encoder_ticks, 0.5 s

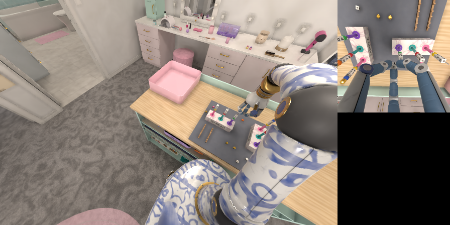R joints -24 21 -24 98 8 62 -62, 515 32 206, 2 -2 -100, 51 86 0, 10, tips 0 -13 147, 12 7 146, -10 6 146. Torso joints 504. Base. Camera 0 190 716, 47 31 -83, 55 -83 0
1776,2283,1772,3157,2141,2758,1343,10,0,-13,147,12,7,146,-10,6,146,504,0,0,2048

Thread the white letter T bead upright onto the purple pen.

1769,2291,1793,3132,2135,2771,1311,0,0,-9,145,7,4,142,-4,3,143,504,0,0,2048
